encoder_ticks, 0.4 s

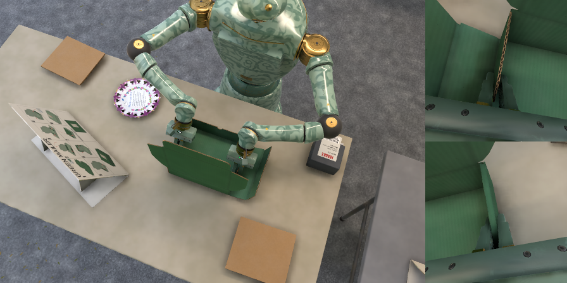R joints 112 31 -105 102 77 -78 102, 653 -118 784, 56 3 -83, 5 -100 0, 8. L joints 100 35 -94 103 74 -87 103, 644 139 761, 54 1 -84, 2 -100 1, 11. Torso joints 144. Base. Camera 1118 223 2140, -38 -15 -91, -40 92 1
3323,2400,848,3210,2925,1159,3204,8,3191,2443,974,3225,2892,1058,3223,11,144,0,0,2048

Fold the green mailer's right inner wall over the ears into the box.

3314,2396,849,3198,2934,1173,3187,0,3196,2443,979,3220,2912,1062,3204,25,143,0,0,2048
